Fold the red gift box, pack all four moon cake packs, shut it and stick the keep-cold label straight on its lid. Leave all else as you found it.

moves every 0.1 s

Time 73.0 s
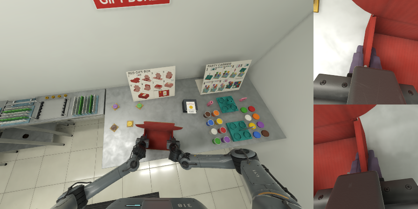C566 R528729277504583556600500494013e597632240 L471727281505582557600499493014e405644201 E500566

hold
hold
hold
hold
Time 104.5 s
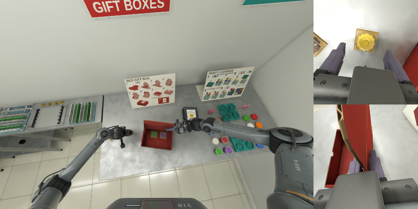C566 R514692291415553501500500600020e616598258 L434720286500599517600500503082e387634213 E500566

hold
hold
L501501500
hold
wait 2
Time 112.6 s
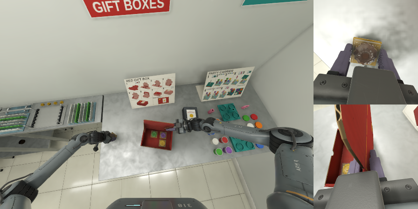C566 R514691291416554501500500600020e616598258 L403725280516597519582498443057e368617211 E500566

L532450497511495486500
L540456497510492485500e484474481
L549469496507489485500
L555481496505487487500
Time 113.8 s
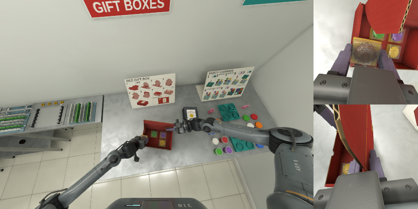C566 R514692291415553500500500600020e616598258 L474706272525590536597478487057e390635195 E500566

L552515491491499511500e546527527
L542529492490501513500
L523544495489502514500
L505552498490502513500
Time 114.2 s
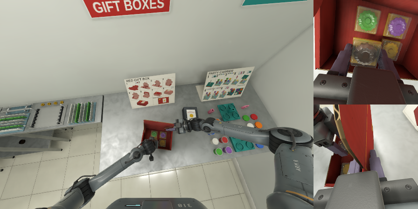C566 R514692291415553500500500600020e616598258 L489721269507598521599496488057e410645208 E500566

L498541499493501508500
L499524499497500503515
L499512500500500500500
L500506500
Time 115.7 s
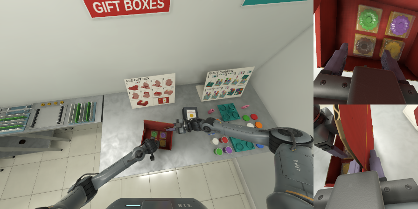C566 R514692291415553500500500600020e616598258 L489715269504598522599499486072e411646210 E500566

L530461500506522482500e500500470
L536463499508527478500e508501468
L535462500510527477500e509501478
L530460501511527478500
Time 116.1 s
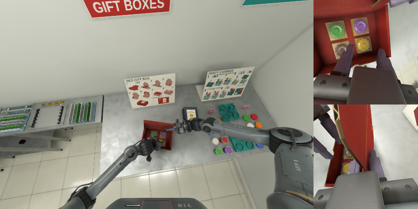C566 R514692291415553500500500600020e616598258 L503698269541588525583475450050e413646198 E500566

L525456503512526480500
L518453505512526483500
L511451507513526486500
L505450509514526488500
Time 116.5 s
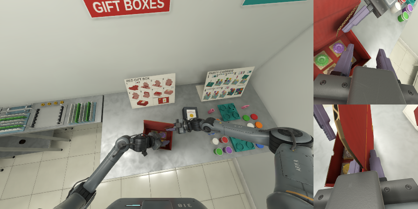C566 R514692291415553500500500600020e616598258 L511678271570569517549470418050e411646205 E500566

L501450510515526489500
L501450512515526489500
L501452515514526489500e483483557
L503458526514526491500e482473569
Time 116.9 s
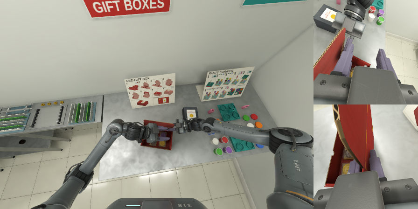C566 R514692290415553501500500600020e616598258 L512656276584554501509487401050e405641226 E500566

L504467537514523493500e491467572
L507480545509515499500e501467566
R500500500500500500490 L508494548503505506500e508466560
R500500500500500500490 L509506549502501510500e516469550
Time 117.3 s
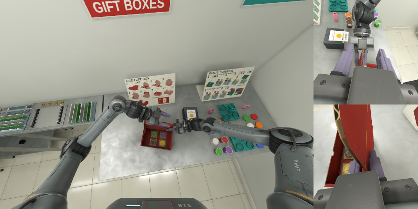C566 R514692291415553501500500600020e616598258 L515647294583554488486500401050e404627255 E500566

R500500500500500500490 L507517544502500512500
R500500504500503500500 L505532530502499513500
R500499507499506501493 L502541513502499513500
R500500505499505501495 L499532492501499508500
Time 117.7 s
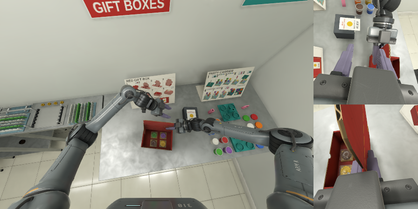C566 R514692292415553504505500600011e616599257 L517660307572569489486500401050e413620266 E500566

R499500503500502500495 L497516479501499503500
R499500500501501500495 L495508474
R499500500 L496505475
L497509477
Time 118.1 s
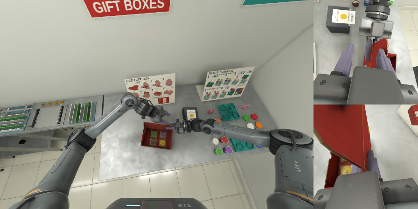C566 R514692292415553506506499600010e617599257 L515664298570571491487501401049e409624261 E500566

R500499503499500500500 L497514478
L498521481
L498524486
L499524492
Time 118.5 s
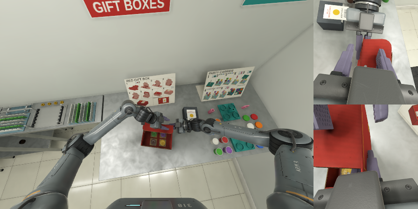C566 R514692292415553505506500600010e616599257 L515670291570570491487500401050e406628255 E500566

R500499502500501500530 L500523496
L499519495
L499516491
L499510495
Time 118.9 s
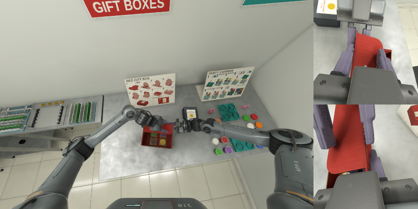C566 R514691293415553506506500600021e616599257 L514678289570570490487500401051e406630251 E500566

R503500499
R518500493
R536499487 L499503500
R547498484 L499505492503500500500
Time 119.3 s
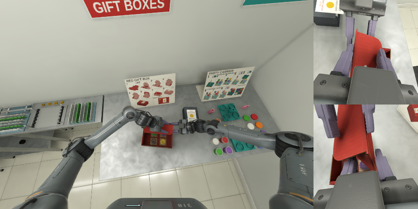C566 R522691290415553506507500600040e621597253 L514680288570570490487500401051e406630251 E500566

R546498487500500500460 L499508485506500500500
R536508503499501496500e508490495 L497511480508500499500
R523520521499502492500 L497512479510500499500
R506528528499502490500 L496514480510500499500
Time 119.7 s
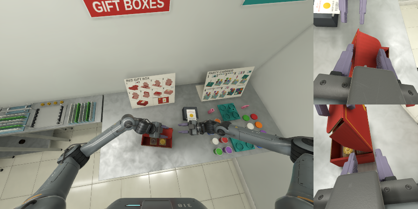C566 R538695291419558507508500600038e625593249 L514683280571570498486511402051e400633242 E500566

R495534523499502489500 L496516480510500499500
R485536516499502489500 L495518480510500499500
R479536510499502489500 L496518483510499499500
R474534503499503490500 L496518486509499499500
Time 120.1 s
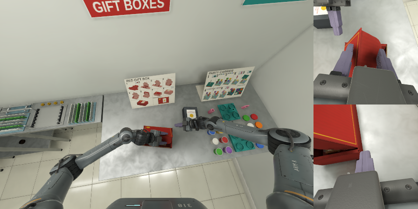C566 R532710299429570508511500599000e614601258 L512689271573568508487526404051e395635230 E500566

R473529495499503490500 L497517488508500499500
R482517490e486508507 L497515491507500500500
R493505489 L498513494506499500500
R500501490 L500508498
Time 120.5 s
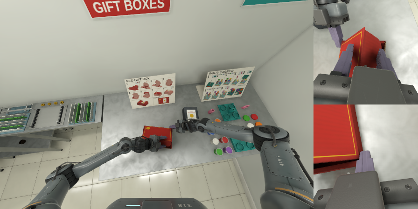C566 R525718297436576509514499599000e608605261 L511695267574566516487536408051e393636222 E500566

hold
R499501496 L500501502501500500500
hold
hold
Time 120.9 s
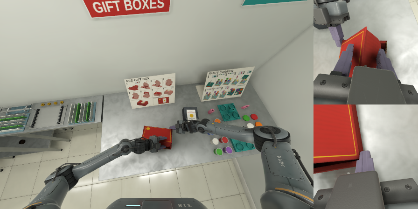C566 R525718296436576509514500599000e608605261 L511696266574566516487537408051e393636222 E500566

L499508503503499500500
L499514504506498499500
L498516501507498499500
L498513500507499499500
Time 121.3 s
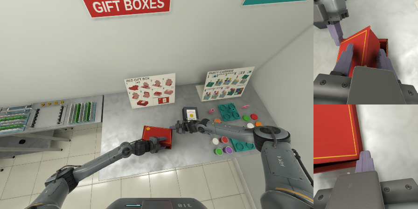C566 R525718296436576510514499599000e608605261 L511700266574564520488542410051e393637219 E500566

L499512501507499500500
L499512501506499500500
L499512501505499500500
L499511501504499500500
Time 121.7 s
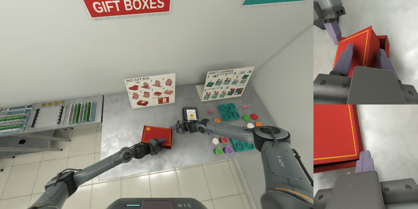C566 R525718296436576509514499599000e608605261 L511705265575561526489550414052e393638215 E500566

L499507503503499500500
hold
hold
hold
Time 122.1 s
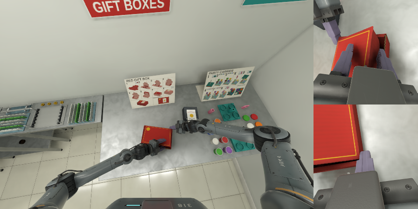C566 R525718296436576510514499599000e608605261 L511706264575560527489552415051e394638215 E500566

L499501500491499502524
L499501497482499503500
L500501498477500503500
L500502499475500503500
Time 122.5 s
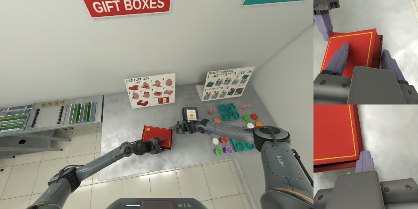C566 R525718295436576509514500599000e608605261 L511707263573568511488527405075e395638220 E500566

L499502497475500503500
L498504493476500503500
L499509491484500502500
L499512492
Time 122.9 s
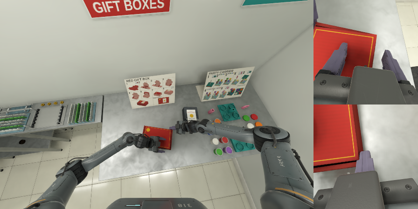C566 R525718295436576509514500599000e608606261 L510709261571570492488500401075e400639227 E500566

L499513494
R500500500500500499500 L499512498
L500508499
L500505500
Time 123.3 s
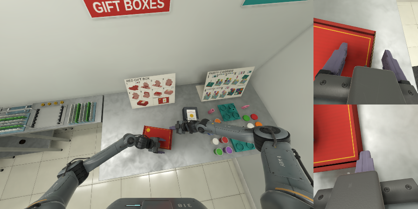C566 R525718295437577509514500599000e608605261 L510713260571570492488500401075e401639227 E500566

L500504500
hold
hold
R506490506 L500494499
R513479512500500500540 L498483501
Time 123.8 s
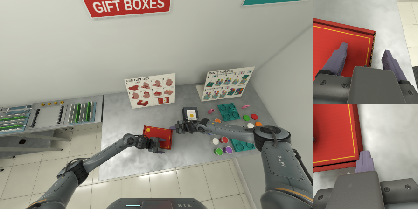C566 R526717296437577509514500599000e609604261 L510712259571570492488500401075e401639227 E500566

R521467511 L488472510498501501500
R526459505 L473470519496501501460
R528455502 L463479528495501501460
R527459501502500502500e528470481 L459490534495501500460
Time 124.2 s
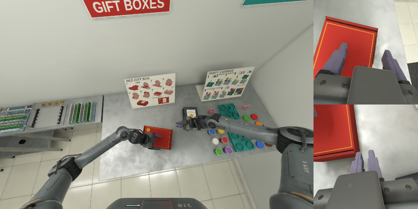C566 R535702299437577509514500599013e620592257 L502701265570571489488497401075e394634232 E500566

R522477499515505507500e527487468 L457496538495501500500
R516495496529510511500 L456497538495501501460
R515503492533513513500 L456498536495501501460
R516502495534515513500 L460498534496501500460
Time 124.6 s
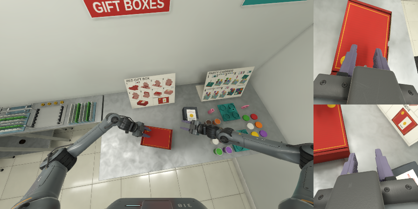C566 R544694298430559541528470591040e630593241 L480700283569570482486488402035e389627241 E500566

R517502496533517512500 L476498522498501500465
R516503494530518511500 L492500507
R517503493527518510500
R516502493523517508500
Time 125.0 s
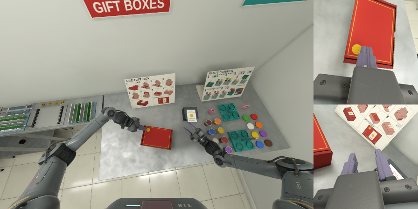C566 R552695296439521576554442560040e623612230 L474699289569570480485486402000e389625245 E500566

R515502493517516503500
R515503493511515498500
R516503494508515496500e487520477
R515503495507515496500e488518475
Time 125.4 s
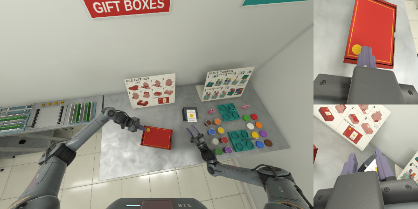C566 R559696294457505590565432534040e615625221 L474699289569570480485486402000e389625245 E500566

R514504494506514496500e486517477
R515504496506514495500e484517479
R516504497506514495500e481517479
R515506498505513494500e480516480
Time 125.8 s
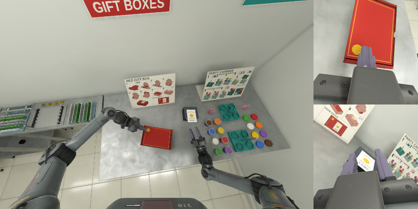C566 R565697292477499597565425514040e609632212 L474699289569570480485486402000e389625245 E500566

R514508499500511489500e491507483
R513509501495509484500e503499486
R511510504491508480500e508495489
R506511507489506477500e507495492
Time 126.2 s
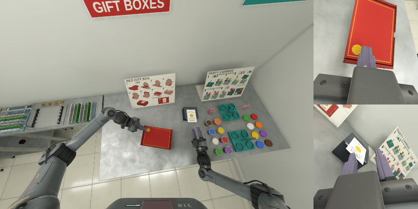C566 R571701292492507599547413510040e608633206 L474699289569570480485486402000e389625245 E500566

R502512509488503475500
R501513510486500474500
R501513511482497476500
R500511509479494479500
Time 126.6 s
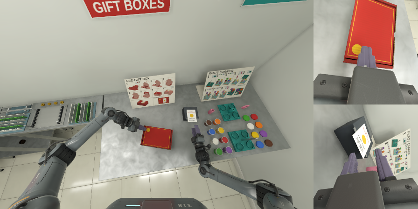C566 R572707297500530595512405530040e613629208 L474699289569570480485486402000e389625245 E500566

R500506505486495487500
R500502501
R499501499499500500500
hold
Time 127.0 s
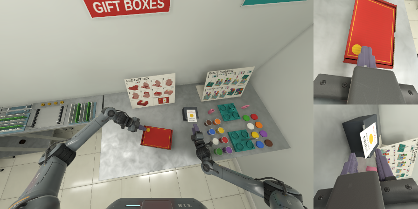C566 R572709298500542591500409542040e616625210 L474699289569570480485486402000e389625245 E500566

hold
R500508513
R500514525
R500511526500501501500
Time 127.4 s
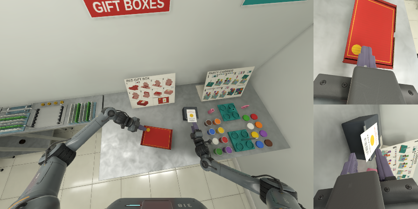C566 R572711302500542591500409542040e614628213 L474699289569570480485486402000e389625245 E500566

R501505520
R501503516
R500502516
R499502509
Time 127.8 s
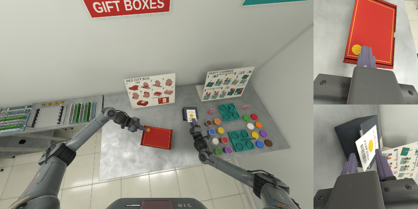C566 R572714312501542591501409542040e611630216 L474699289569570480485486402000e389625245 E500566

R500501503
hold
R500499500500500500460
hold
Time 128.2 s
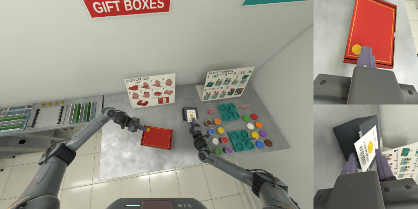C566 R572714312501542591501409542040e611630217 L474699289569570480485486402000e389625245 E500566

hold
hold
hold
hold
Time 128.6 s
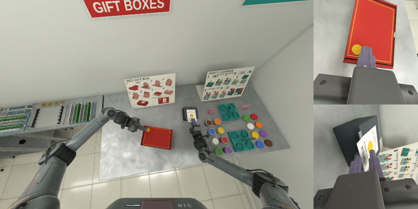C566 R572714312501542591501409542018e611630217 L474699289569570480485486402000e389625245 E500566

hold
hold
hold
hold
R500498497
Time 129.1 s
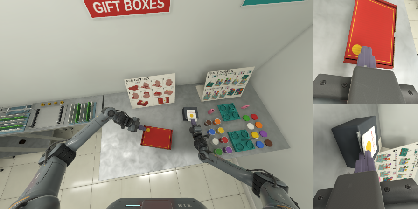C566 R572713313501541591501409541000e611630217 L474699289569570480485486402000e389625245 E500566

R500490495
R500480490499500500500
R500471487
R501463483e523478494
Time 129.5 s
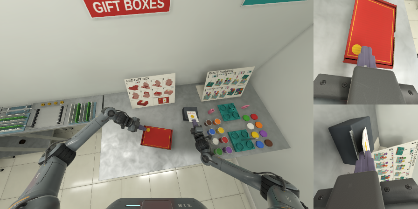C566 R572705309501542591501409542000e617625214 L474699289569570480485486402000e389625245 E500566

R497460477
R483469474
R467482473500501500500
R457492476501502500500
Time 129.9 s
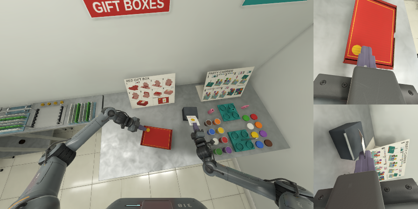C566 R565691298501543590501410543000e621621210 L474699289569570480485486402000e389625245 E500566

R455497478501503500500
R454501480500504500500
R453504481500503500500
R452506483501503500500e451531475
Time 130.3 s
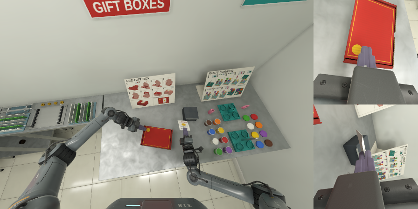C566 R547691290505543590503410543000e606634205 L474699289569570480485486402000e389625245 E500566

R453506483500504500500e444528463
R453507482500504500500e441521459
R454507483500503500500e439515460
R454507483500503500500e441509469
